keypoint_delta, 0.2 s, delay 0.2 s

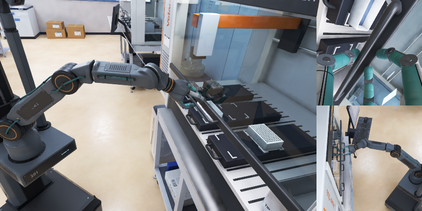R 198 417 729, 85 48 22, 47 -87 13, 34, tips 0 -27 146, 21 11 146, -22 11 146. Camera 562, 3 53 85, 100 -6 0

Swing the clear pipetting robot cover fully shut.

R471491493470552492527454506t500483500i530519501m471520501
